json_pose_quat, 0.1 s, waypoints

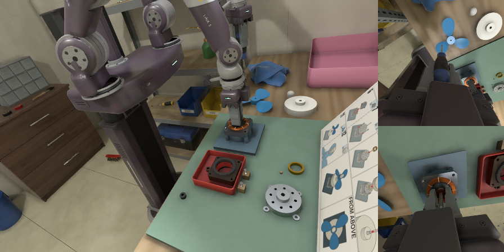R 396 -20 95, 0 1 -100, -2 -100 -1, 21. L 352 243 256, 0 0 -100, 77 -63 0, 29. Base. Camera 584 -545 497, -49 66 -57, 87 43 -24
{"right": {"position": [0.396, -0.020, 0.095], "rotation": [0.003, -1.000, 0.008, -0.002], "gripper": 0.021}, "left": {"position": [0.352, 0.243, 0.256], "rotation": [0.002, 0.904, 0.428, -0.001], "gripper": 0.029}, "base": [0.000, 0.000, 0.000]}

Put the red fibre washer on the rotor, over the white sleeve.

{"right": {"position": [0.396, -0.021, 0.095], "rotation": [0.003, -1.000, 0.004, -0.001], "gripper": 0.000}, "left": {"position": [0.353, 0.243, 0.257], "rotation": [0.000, 0.905, 0.425, -0.004], "gripper": 0.000}}
